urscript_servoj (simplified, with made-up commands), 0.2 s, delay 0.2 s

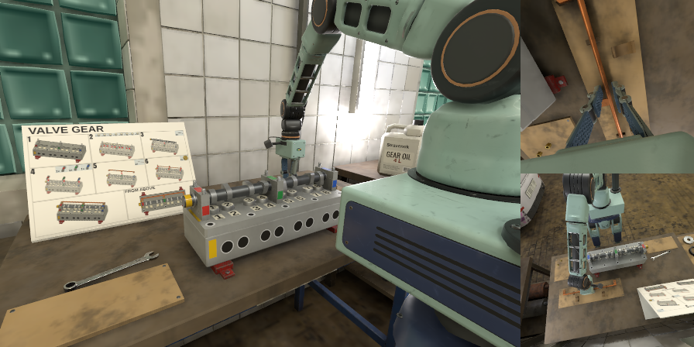R joints 13 63 -7 71 9 47 -112, 616 -179 854, 0 0 -100, 100 0 0, 24. Torso joints 439. Base. Camera -89 393 1159, 81 -52 -27, -53 -85 2
servoj([0.2226, 1.0932, -0.1257, 1.2390, 0.1513, 0.8178, -1.9541])
rq_move(211)
set_torso([0.439])
set_base([0.000, 0.000, 0.0000])

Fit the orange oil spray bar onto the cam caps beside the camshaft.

servoj([0.2255, 1.0932, -0.1233, 1.2380, 0.1526, 0.8199, -1.9567])
rq_move(255)
